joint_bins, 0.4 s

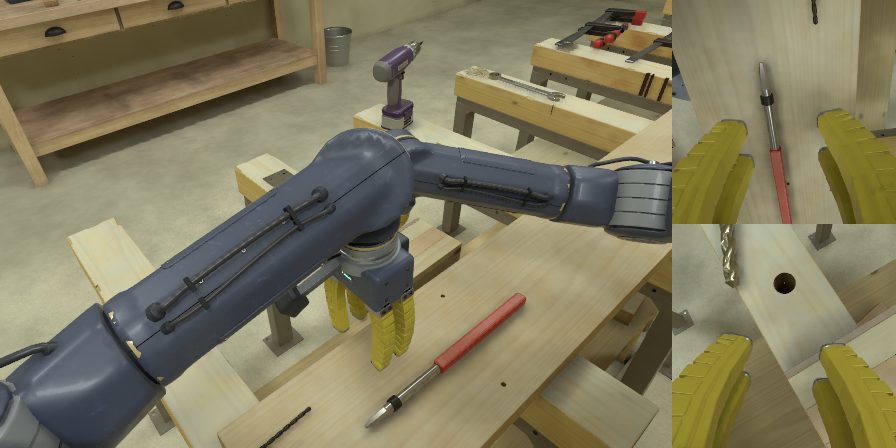R joints 51 16 -57 83 53 -108 -66, 743 -126 111, 52 -17 -83, -49 -86 -13, 48. L joints 66 29 -75 120 116 -125 45, 472 83 200, 3 -4 -100, 100 8 3, 50. Camera 173 306 668, 67 -41 -62, -56 -83 -5

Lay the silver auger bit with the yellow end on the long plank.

146 121 100 82 85 201 70 109 128 128 128 128 128 128 128 114
